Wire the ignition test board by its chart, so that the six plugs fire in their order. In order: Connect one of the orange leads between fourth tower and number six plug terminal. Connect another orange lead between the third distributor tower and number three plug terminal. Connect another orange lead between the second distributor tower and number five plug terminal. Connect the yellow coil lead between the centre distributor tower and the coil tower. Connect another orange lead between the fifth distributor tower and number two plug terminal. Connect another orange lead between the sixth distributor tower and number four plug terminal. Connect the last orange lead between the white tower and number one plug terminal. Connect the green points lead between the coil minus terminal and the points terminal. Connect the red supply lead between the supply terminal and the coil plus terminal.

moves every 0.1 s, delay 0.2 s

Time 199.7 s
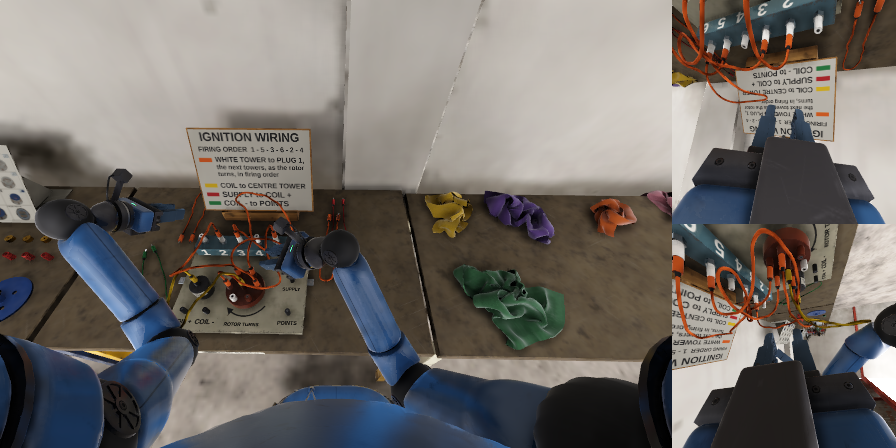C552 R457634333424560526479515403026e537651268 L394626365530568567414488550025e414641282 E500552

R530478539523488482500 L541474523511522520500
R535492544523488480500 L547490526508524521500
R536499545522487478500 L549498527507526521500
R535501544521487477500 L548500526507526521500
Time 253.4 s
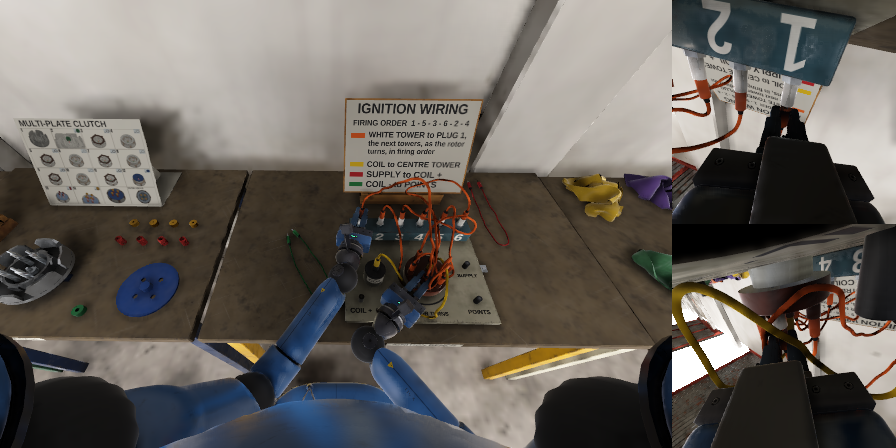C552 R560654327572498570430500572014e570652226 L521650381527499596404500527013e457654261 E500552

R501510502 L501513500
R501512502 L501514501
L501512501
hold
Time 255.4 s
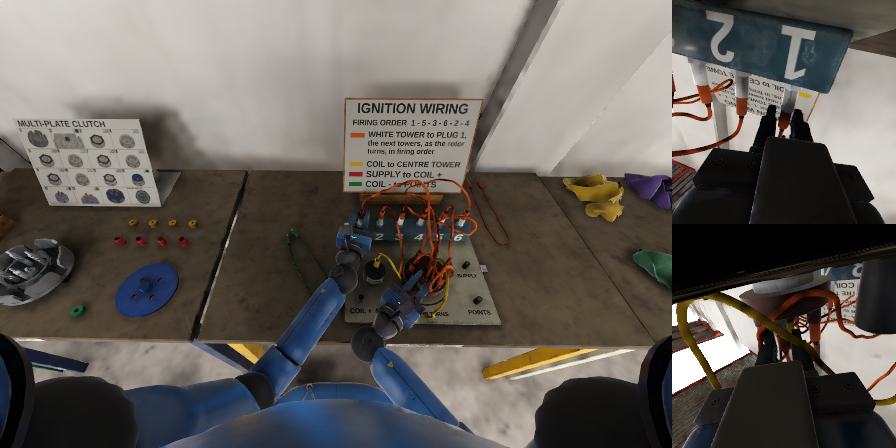C552 R560656327572499570430500572023e570652225 L521651380527501596404500527023e457654260 E500552

hold
hold
R500500500500500500500
L497497494500499499500
R500499500 L492492481500499498500
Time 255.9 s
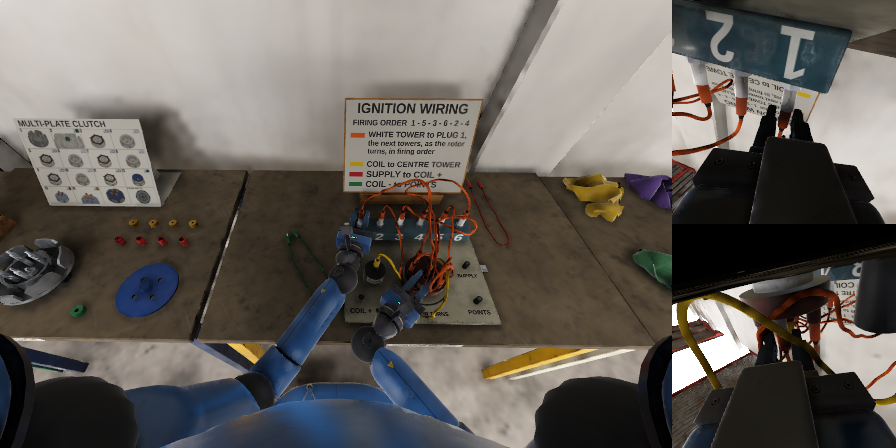C552 R560655327572499570430500572023e570652225 L521652380527501596404500527023e457654260 E500552

R500498500 L485482475498497494500
L477466481495493487500
L472453490493490480500
L470448497492488475500
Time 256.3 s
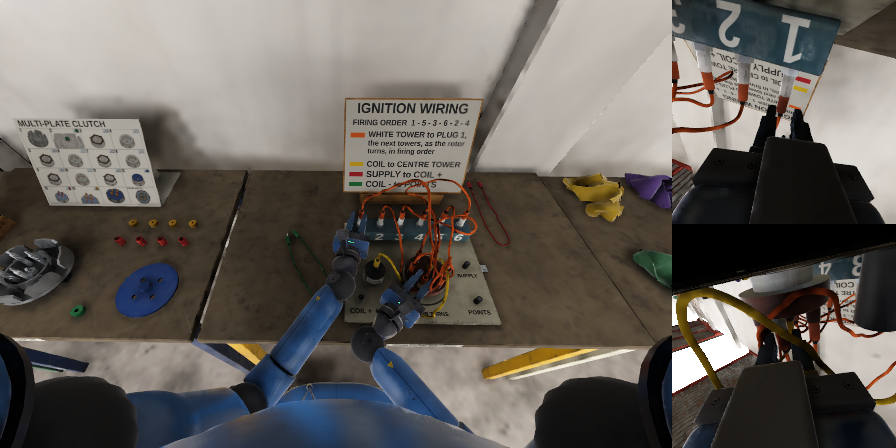C552 R560655327572499570430500572023e570652225 L517647374525501597403505525023e453655254 E500552

L470448501492486472500
L471449501493484470500
L473451500494483469500
L474454500495483468500
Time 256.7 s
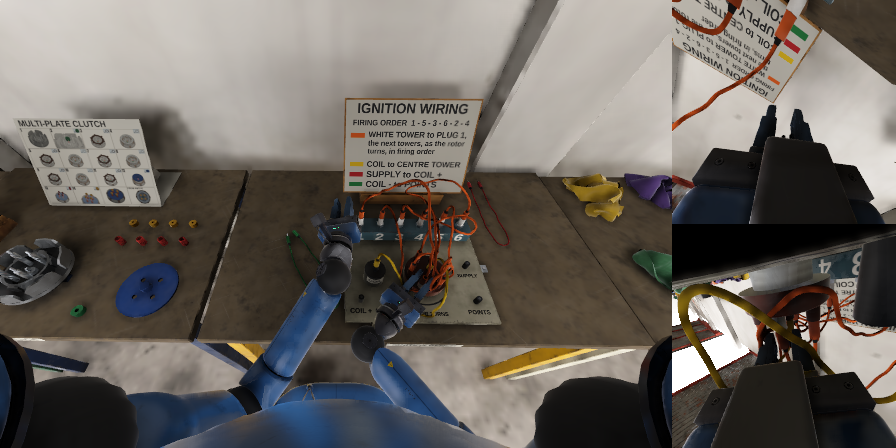C552 R560655327572499570430500572023e570652226 L504626371509506599409541506023e454655255 E500552

L473457500496483468500
L470461500497482468500
R495500495 L466468500497482469500
R484499484 L460476500498482469500
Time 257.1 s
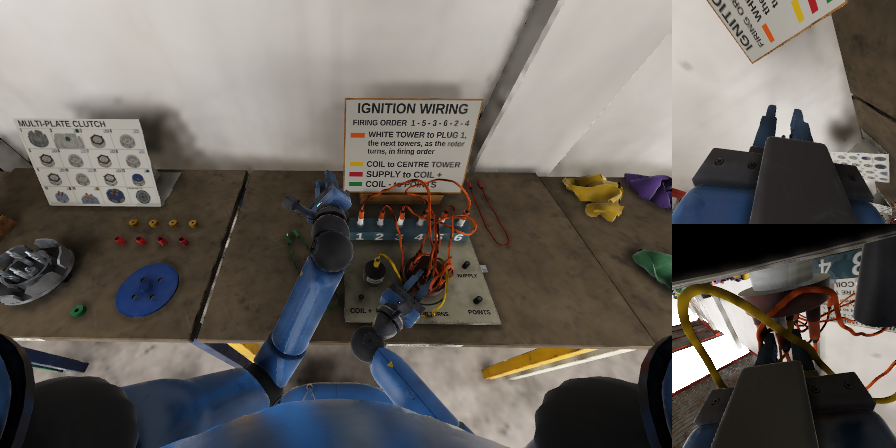C552 R560655327572499570430500572023e570652226 L490604371487516598445581480023e465650270 E500552

R473492481501500503500 L456484499500481469500
R465477488502500509500 L454493498501481470500
R464463500504501515500 L453499498501481471500
R468455513505501520500 L453503498502480471500
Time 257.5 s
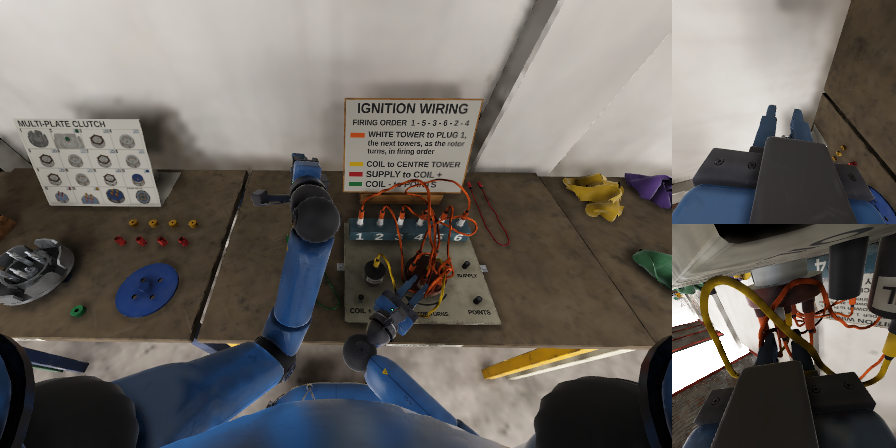C552 R551652321571501570430497571023e570653231 L472595371472528592495595470023e466646280 E500552

R472452521506502524500 L455508498502480471500
R474451523507503527500 L457516498503479471500
R475451523508503529500 L461524498504479472500
R474452523509504530500 L466533498504478472500
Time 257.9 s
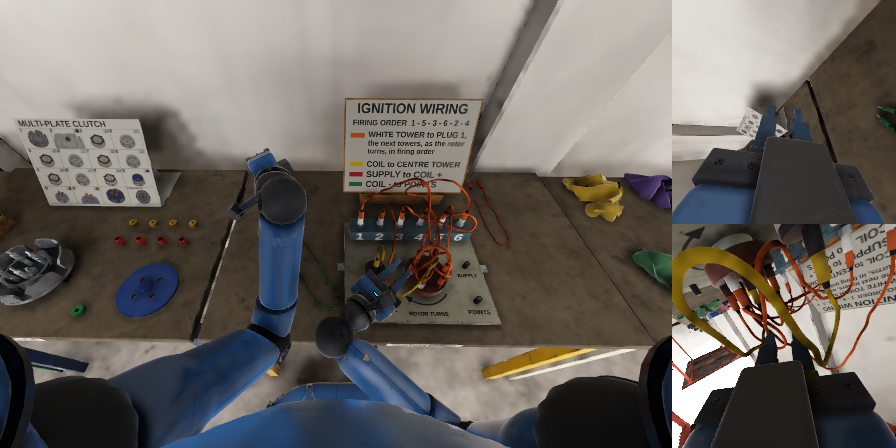C552 R539635326570516569435473571023e558655241 L455597370462539584540589476023e463644286 E500552

R471455526510505532500 L471540498504478473500
R465462531512503532500 L476545498505477474500
R461471535514502532500 L478549498505477474500
R458483537513503533500 L478552498506476474500
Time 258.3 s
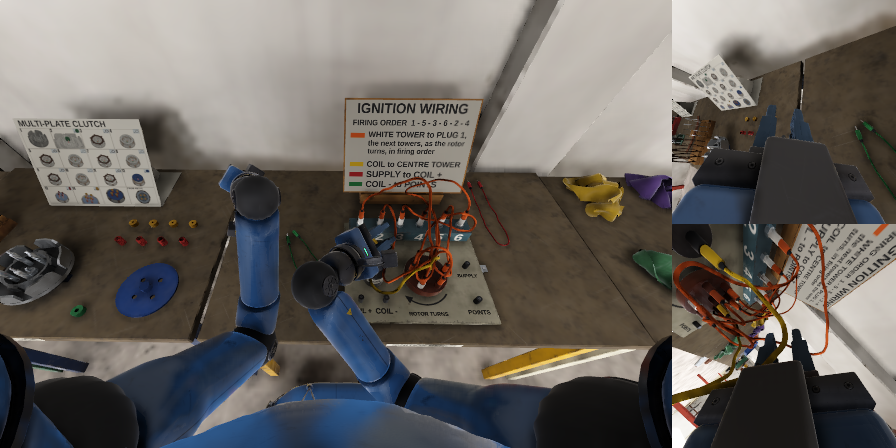C552 R527614337562538569461439569024e532651262 L439611369456552573577564501023e455647283 E500552

R457493538510504534500 L477554497506476475500
R456500538508505535500 L477555497505477477500
R456505537505506535500 L478553498504479480500
R457509536500508535500 L480548498504483483500
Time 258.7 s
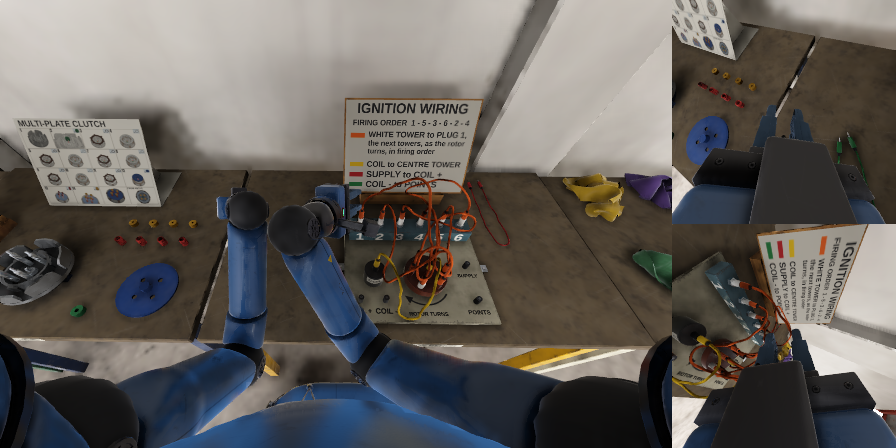C552 R507606355541553575508417555024e516639281 L428637368454566560588525540023e448651272 E500552

R459516535496510534500 L482541498503487487500
R461526532491513532500 L486532499502490491500
R464536528488515530500 L491521499502494495500
R467545525486517527500 L496509499
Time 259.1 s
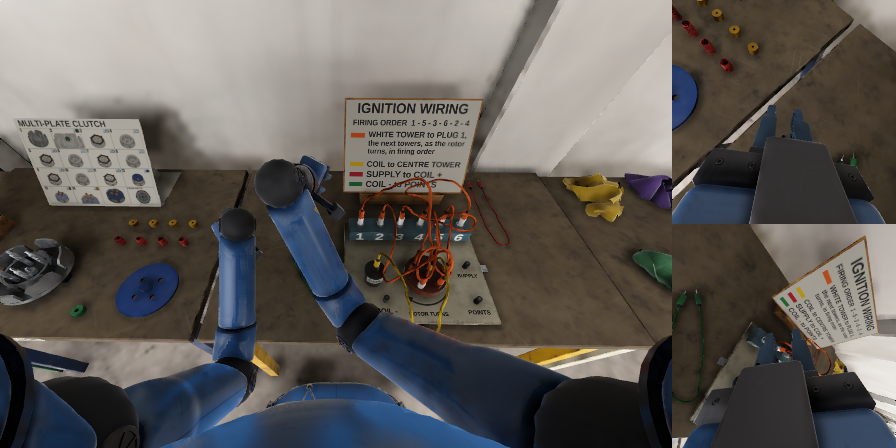C552 R490609369522567571550430550024e512631290 L420655368457573553580504560023e446653268 E500552

R468550524487516525500
R469551524491514524500 L501499500500500500500
R471550523494512521500
R473545521495509518500
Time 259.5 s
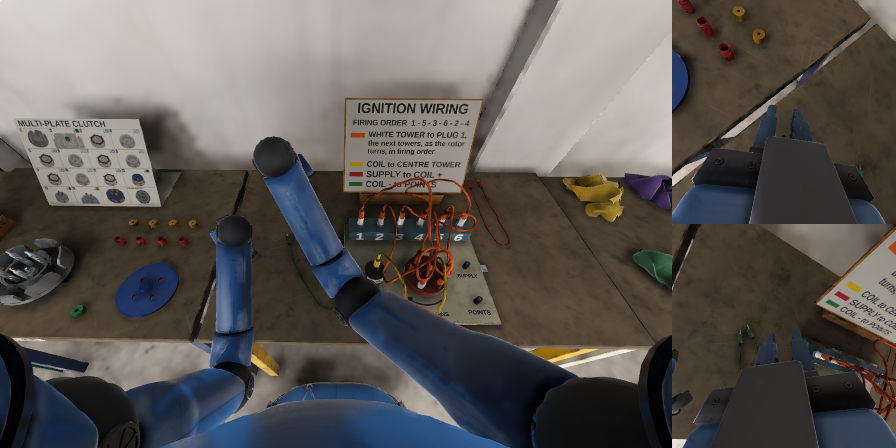C552 R475626381506584553584467543024e511624299 L418661367457574552577499564023e445653265 E500552

R477539518496507514500
R482532514497505510500
R488522508499503506500
R495512503
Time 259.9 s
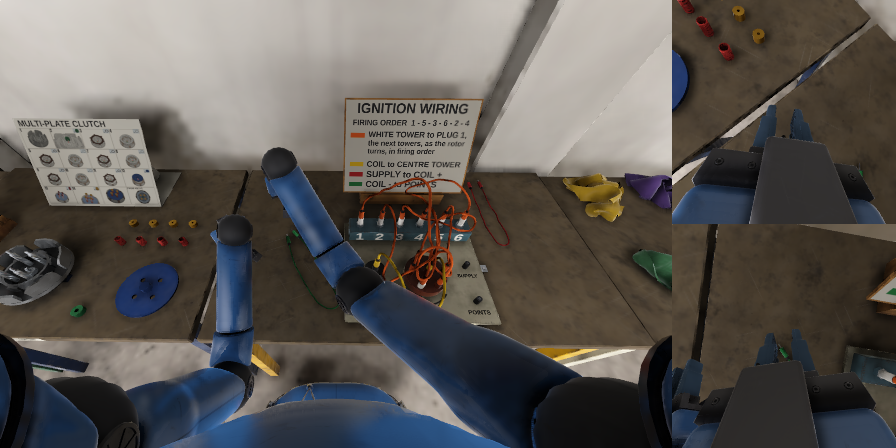C552 R463645391491588546595494530024e512620303 L418661367457574552576499564023e445653266 E500552

R499505499500500501500
hold
hold
hold
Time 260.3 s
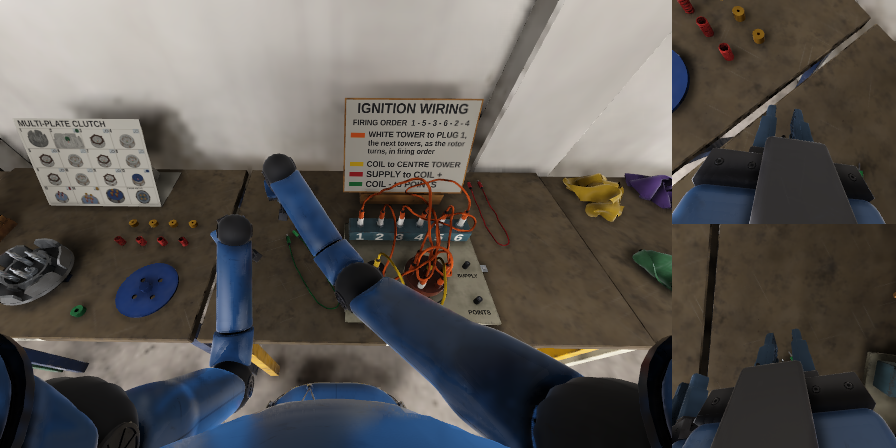C552 R460650394487588546596500528024e512619304 L418661367457574552577499564023e445653266 E500552

R500501500
R500501500
R500501500
hold
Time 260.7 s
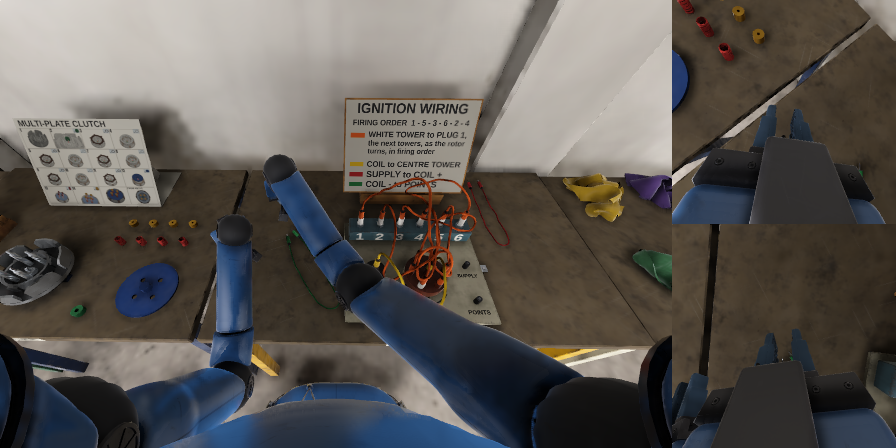C552 R460651394487588546596500528024e512620303 L418661367457574552577499564023e445653266 E500552

R500500500
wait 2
B491500500
B477500500
B464501500
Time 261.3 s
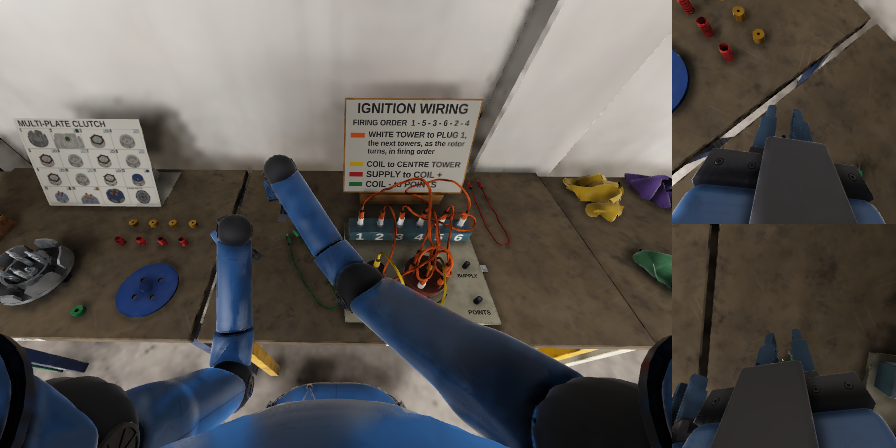C552 R460651394487588546596500528024e512620303 L418661367457574552577499564023e445653266 E500552

B459501500
B463500500
B477500500
hold
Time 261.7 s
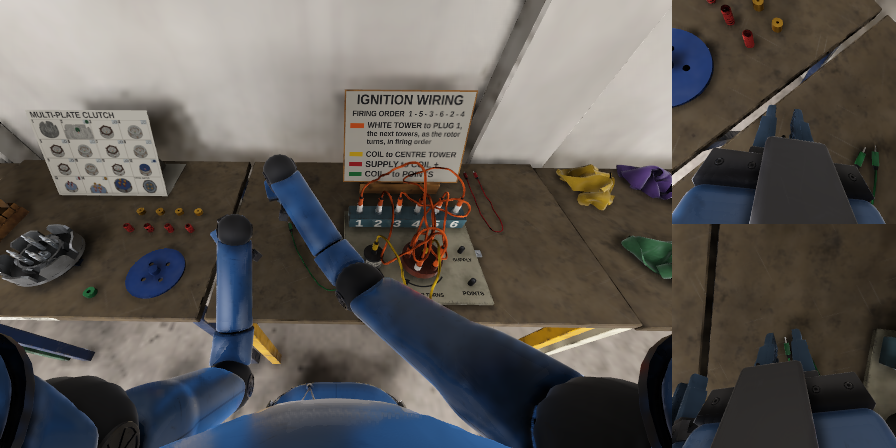C552 R460651394487588546596500528024e512620307 L418661368457574552576499564023e445653269 E500552

hold
hold
hold
hold
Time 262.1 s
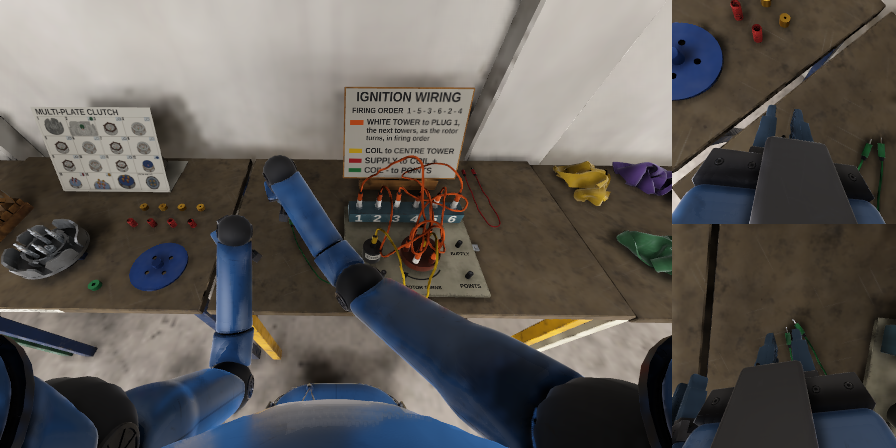C552 R460652393487588545596500528024e512619301 L418662366457575551577499564023e445653263 E500552

hold
hold
hold
hold
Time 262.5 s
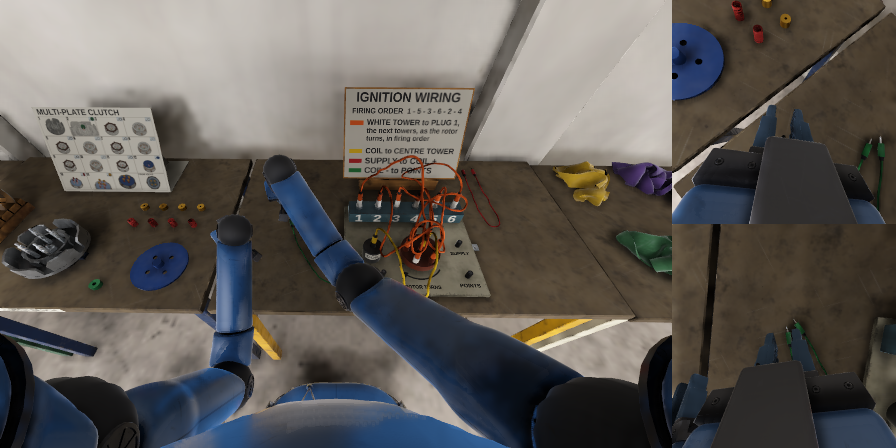C552 R460651394487588546596500528024e512620305 L418661368457574552577499564023e445653267 E500552

hold
R500509499 L500498499
R500520499 L500497499
R501523500 L499498501
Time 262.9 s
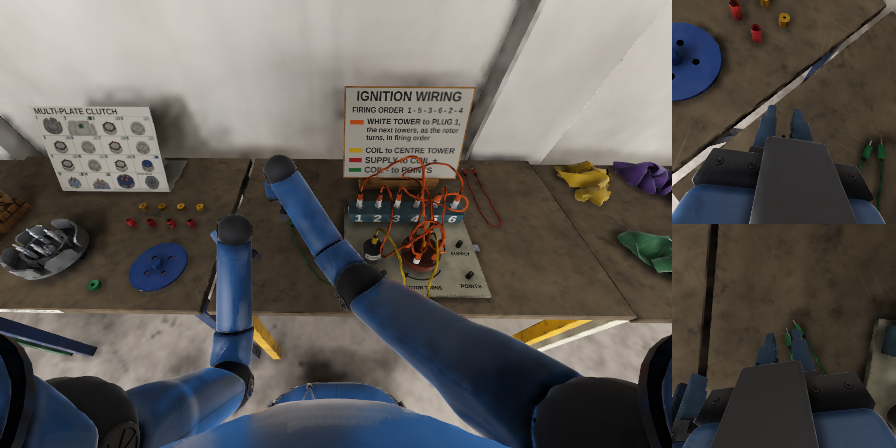C552 R460652394487588546596500528024e512620303 L418661367457574552577499564023e445653265 E500552

R501519501 L499499502499500501500
R500510501
hold
R500499499
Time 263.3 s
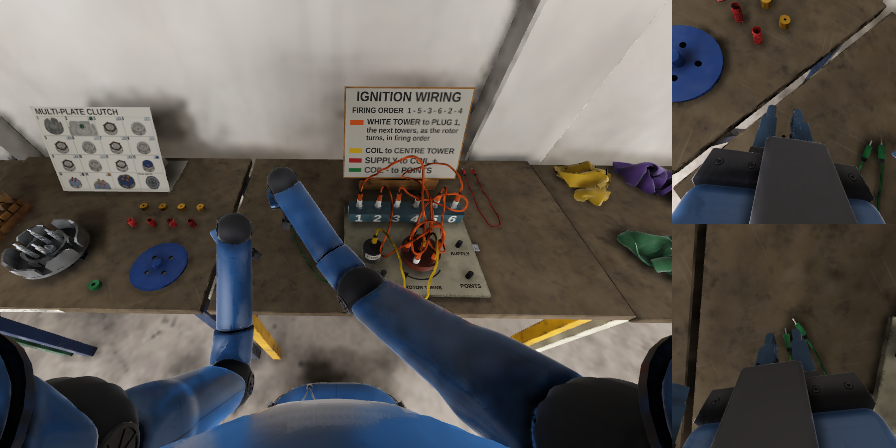C552 R460661394487588546596500528024e513621302 L417660368457574551577500564023e445653266 E500552

hold
hold
R500500500499500500500
hold
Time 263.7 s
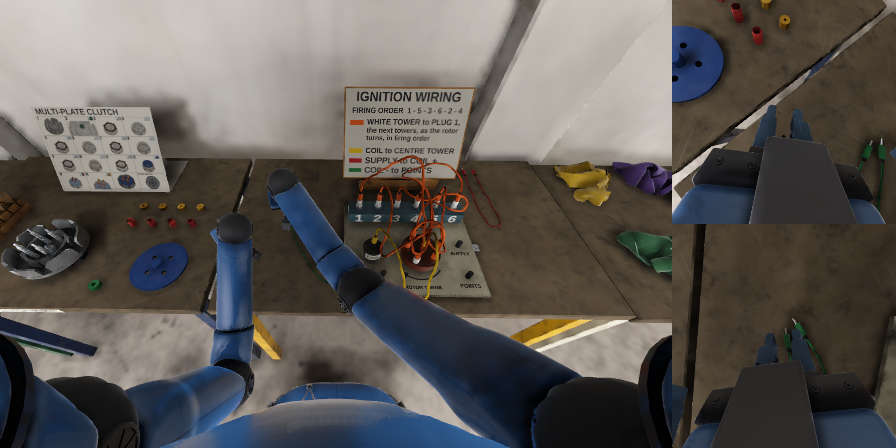C552 R460661394487588546596500528024e513621302 L417660368457574551577500564023e445653267 E500552

hold
hold
R501513496
R502527492
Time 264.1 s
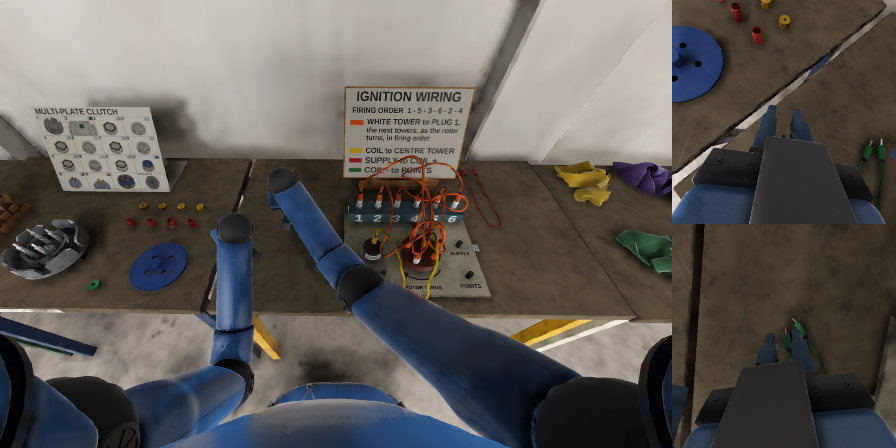C552 R460661394487588545596500528024e513621303 L417660368457574551577500564023e445653267 E500552

R502533492499499500500
R501530495
R500524498
R500516499
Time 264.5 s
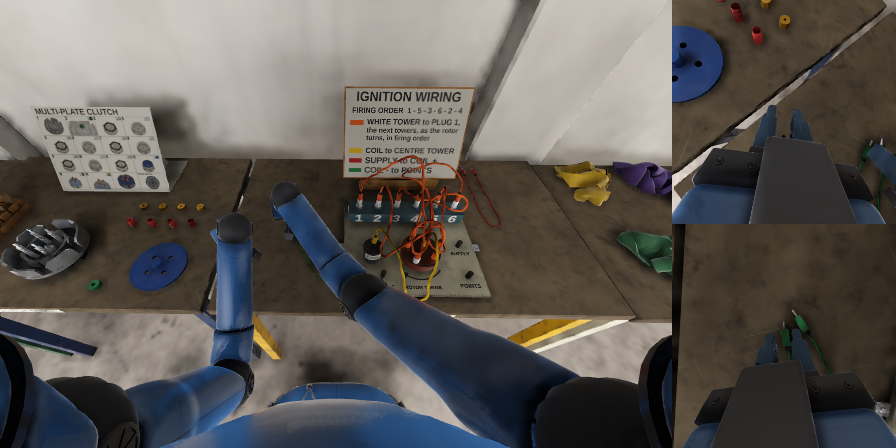C552 R461674391487589544596500528024e514625300 L417660368457574551577500564023e445653267 E500552

R500507499
hold
R500500500
hold
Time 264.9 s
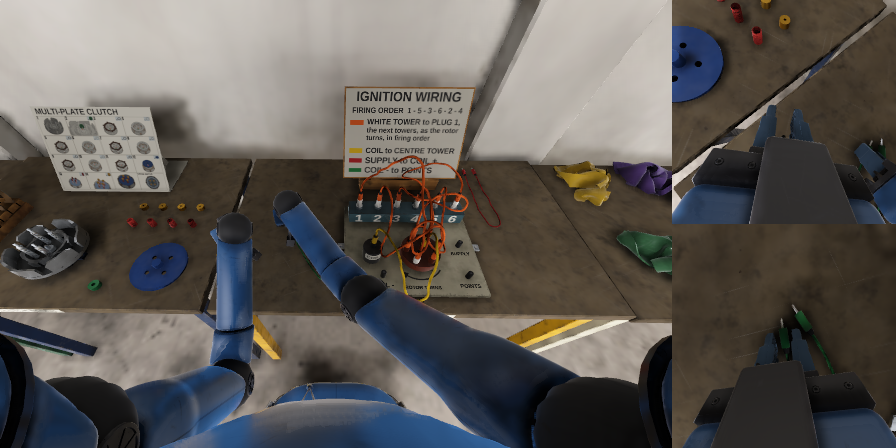C552 R461678391487589544596500528024e515625300 L417660368457574551577500564023e445653267 E500552

R500500500500500500477
hold
hold
hold
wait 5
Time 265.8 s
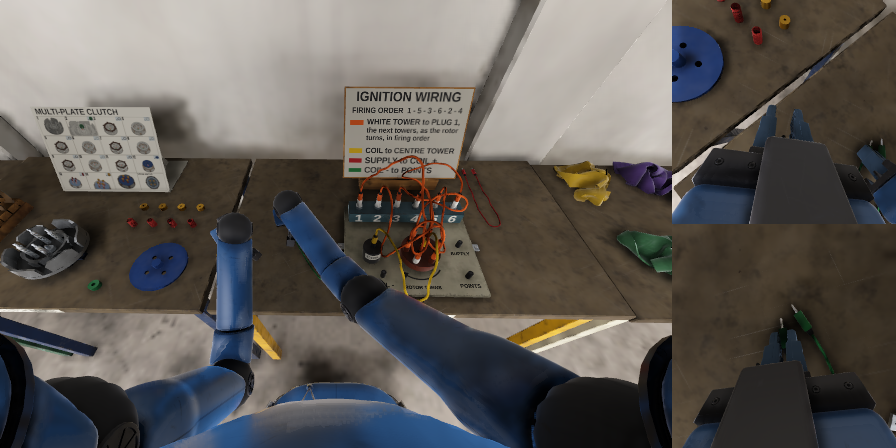C552 R461678391487589544596500528011e514625300 L417660368457574551577500564023e445653267 E500552

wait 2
R501484500
R503467501499501501500
R506452502498502503500
R509445503497502504500 L501498500
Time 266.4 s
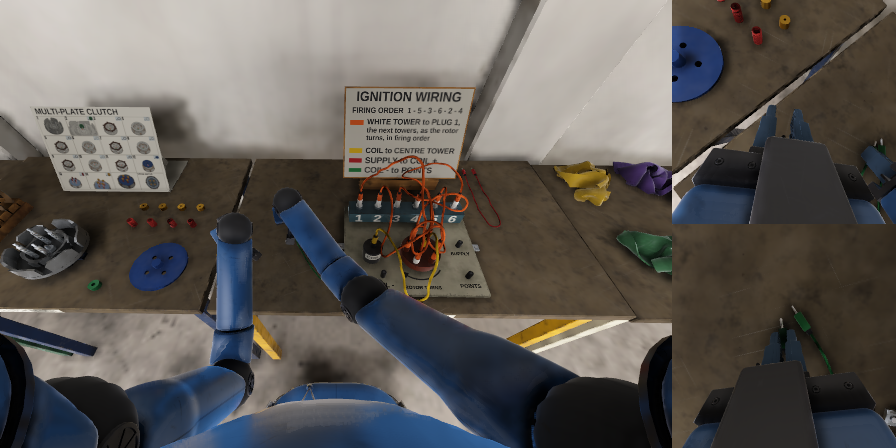C552 R461673391487589544596500528010e515625299 L417660368457574551577500564023e445653266 E500552

R511441503496502505500 L508489504500500499500
R512440503495502507500 L515479510499501498500
R513439504496502508500 L523471515498501497500
R513440504496502508500 L529467519497500496500
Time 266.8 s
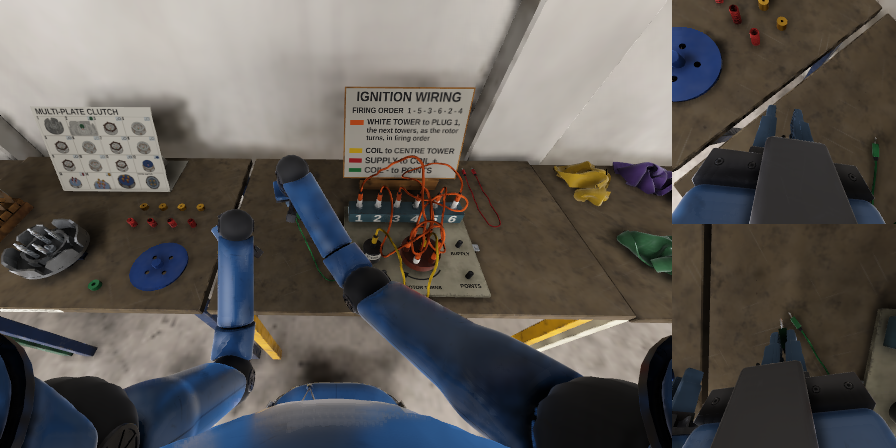C552 R466646392480590540596511525010e517621305 L421656370458575551577499564023e446652271 E500552

R514440504496501509500 L535469522496500495500
R517441505496500509500 L540476525495501495500
R527449509497500509500 L544485527494500495500
R539461512499500509500 L546492529494500495500
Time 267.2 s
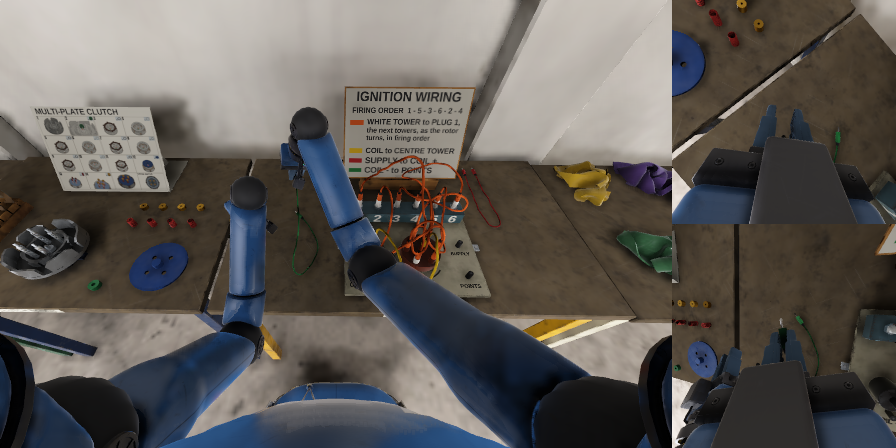C552 R472620394469588535594524522010e520612314 L436643380464581547577498564023e451644289 E500552

R550478515499499509500 L547497530495500496500
R554495517500498508500 L546502529495500497500
R550515516501498507500 L542512526496500497500
R540533512501498506500 L535523522497500498500
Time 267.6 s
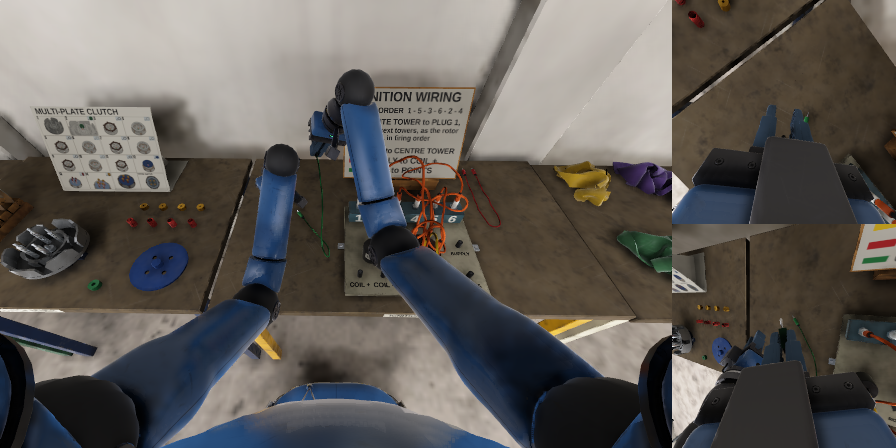C552 R492610400457584534590537523010e533610320 L456642392468586539577499564023e459633303 E500552

R523548507 L519532513
R508556502501499502500 L505536504500501499500
R501554500 L499533499
R499547499 L498524499
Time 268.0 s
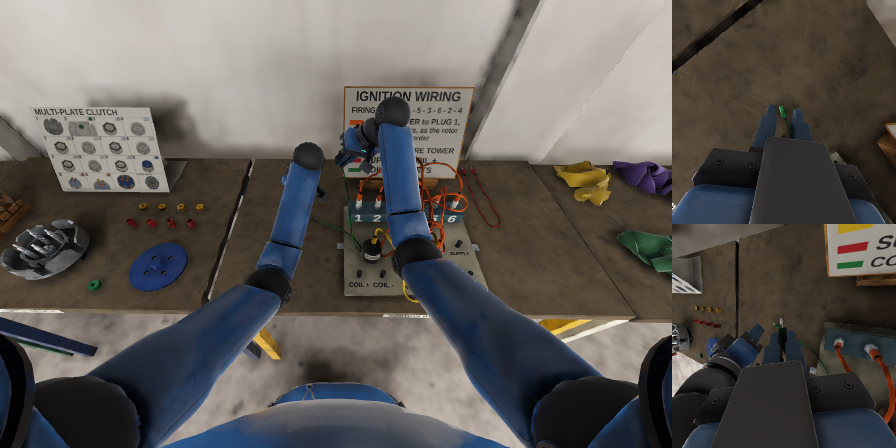C552 R503629404451581533587542526010e542620315 L466654399469588536577500564023e463630305 E500552

R500538499 L500513499
R501529499
R501515500
R500505500
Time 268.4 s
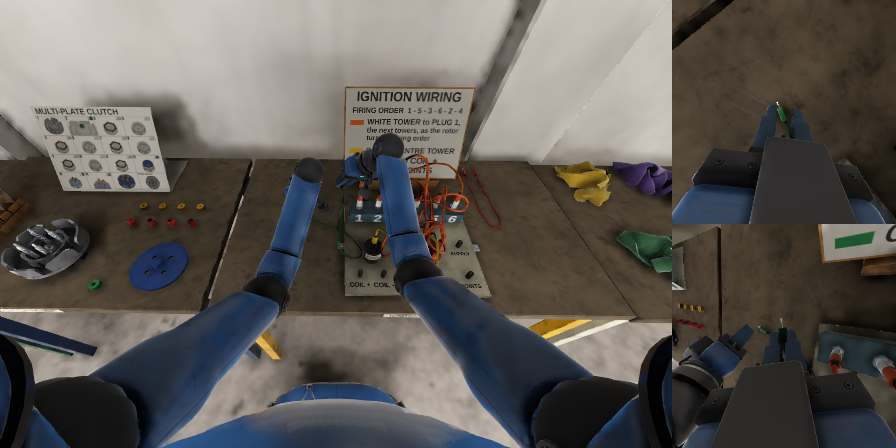C552 R504645404451580534587542526010e544626310 L466661399470588536577500564023e463632303 E500552

L499500500
hold
hold
hold
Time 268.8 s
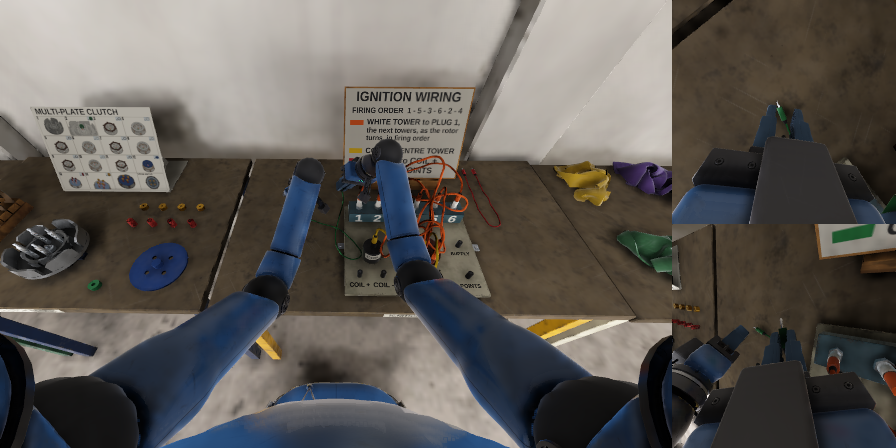C552 R504648404451580534587542526010e544627309 L466661399470588536577500564023e463632303 E500552

R500499499
R500498499
hold
R500499500
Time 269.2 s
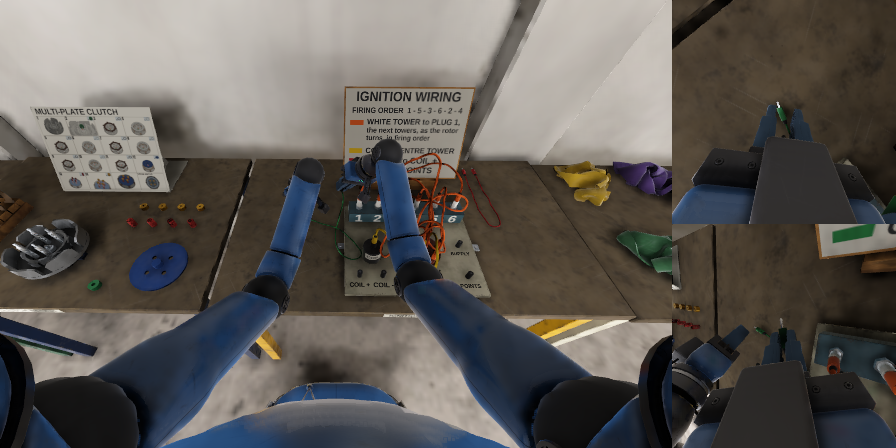C552 R504648404451580534587542526010e544627309 L466661399470588536577500564023e462632303 E500552

hold
hold
R506491502
R513481504
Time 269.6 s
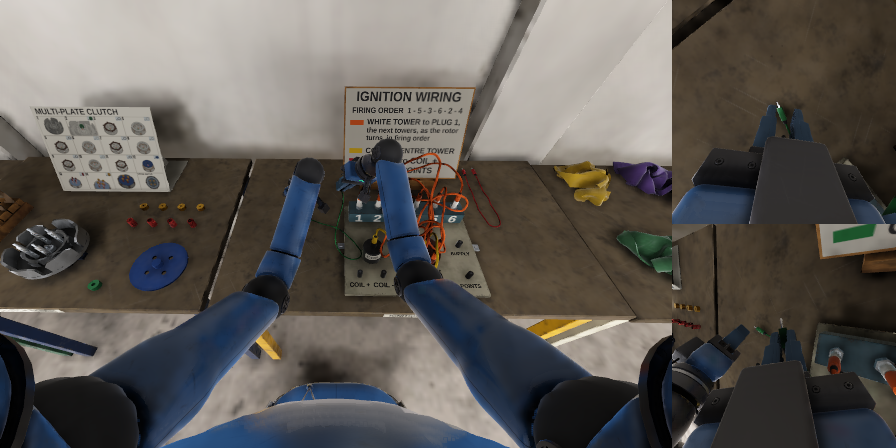C552 R504648404451580534587542526010e544627309 L466661399470588536577500564023e463632303 E500552

R519473505
R522471506499500500500
R520471506
R518475505
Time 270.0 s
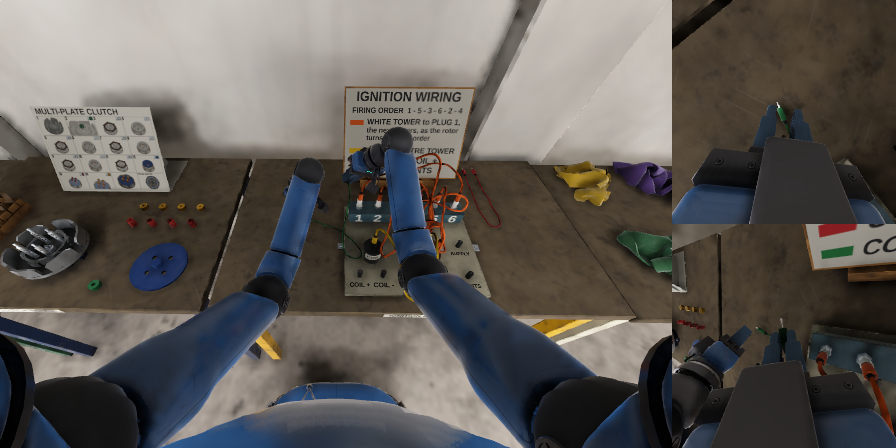C552 R510639405451580534587542526010e546625312 L466661399470588536577500564023e463632303 E500552

R514480504
R511485503
R505492501
R501497501
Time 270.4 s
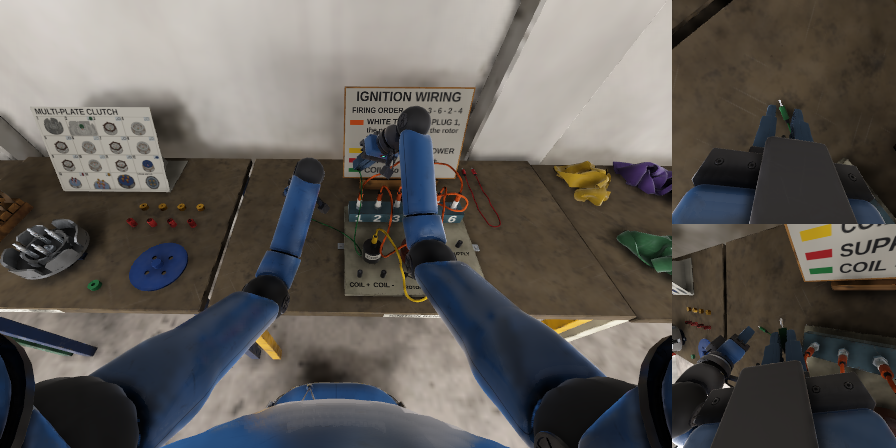C552 R518628408451581533587542526010e550618318 L466661399470588536577500564023e462632303 E500552

hold
hold
L502509499499488499500
L503518499498476498500
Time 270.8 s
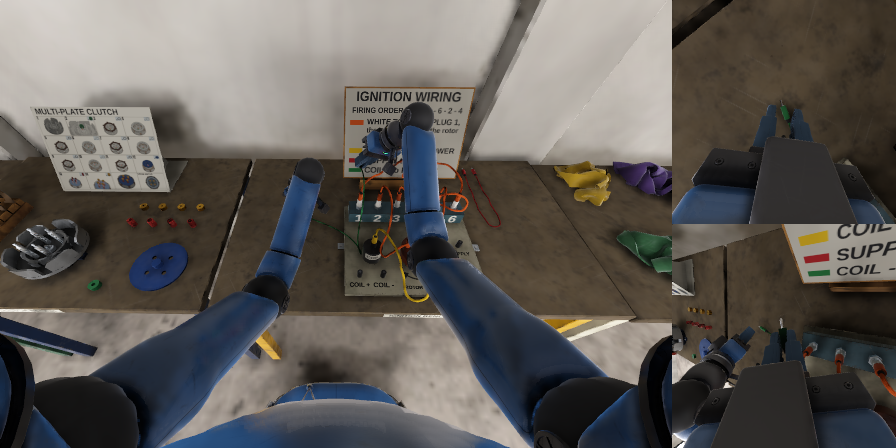C552 R518628408451581533587542526010e550617318 L466661399470588536577500564023e462632303 E500552

L504519500499471499500
L503519499500471500500
L502521498500477501500
L501522499501484501500
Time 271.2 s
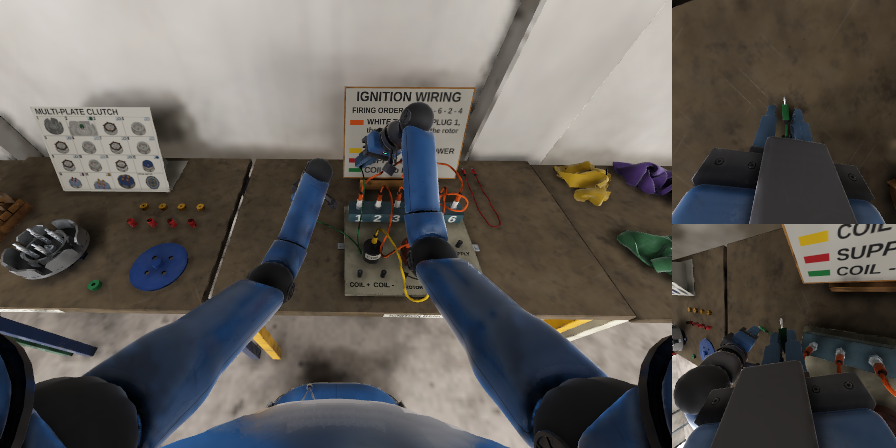C552 R518628408451581533587542526010e550618318 L467668398461589523550500586023e465627308 E500552

L501518499501492501500
R500499499 L500513499
L500507499
L500502500
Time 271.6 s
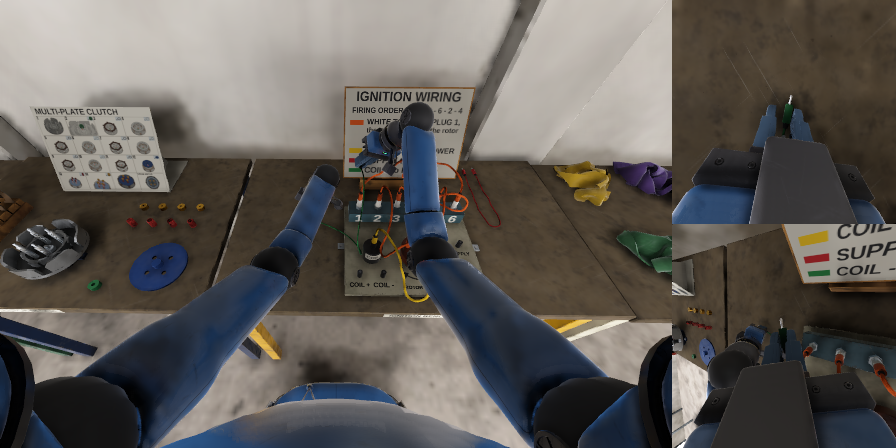C552 R518628408451581533587542526010e550618318 L467677398456588515532500595023e469620313 E500552

hold
hold
hold
L500501500500500500477
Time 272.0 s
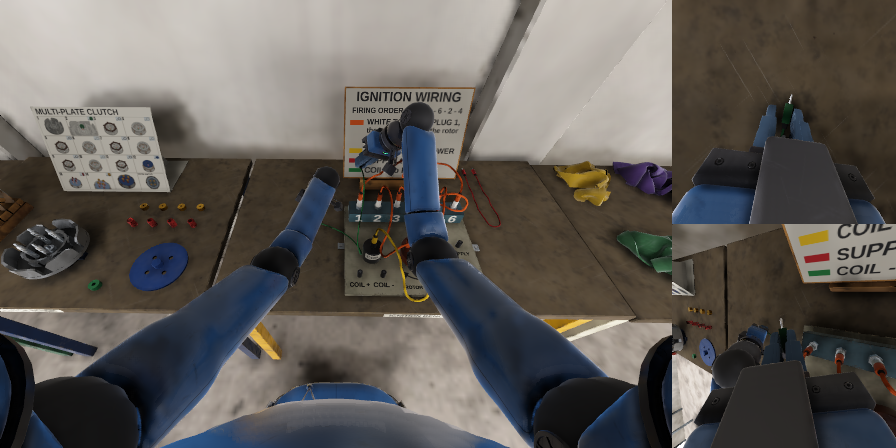C552 R518627408451581533587542526010e550618318 L467678398456588515532500595023e469620314 E500552

hold
hold
hold
hold
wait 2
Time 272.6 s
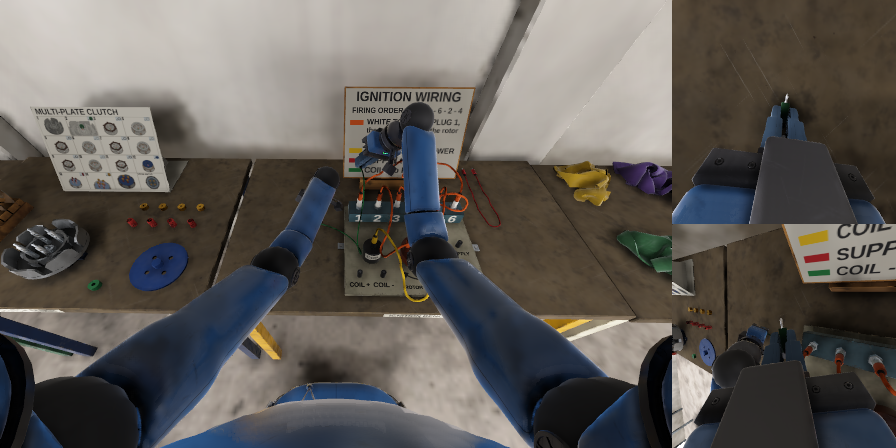C552 R518627408451581533587542526010e550618318 L467678398456588515532500595010e469620314 E500552

hold
R500484500 L500485500
R500467500 L499468500
R500453499 L499453500
R499445498500501501500 L499444500
R498441495497508505500 L500439500
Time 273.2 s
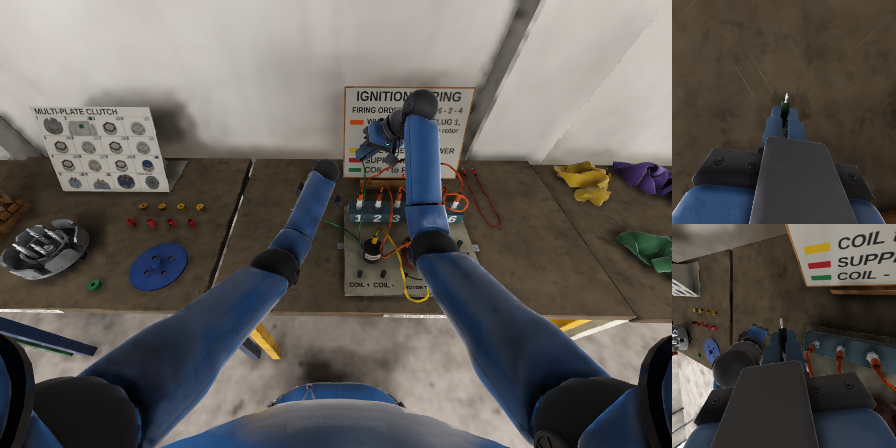C552 R518618408451581533587542526010e550614320 L467669398456588515532500595010e468620313 E500552

R497443489494515511500 L500439500502499499500
R494455478493520518500 L502442503511498493500
R491470468493523522500 L502447504521496486500
R489484461491524524500 L499454500524492481500
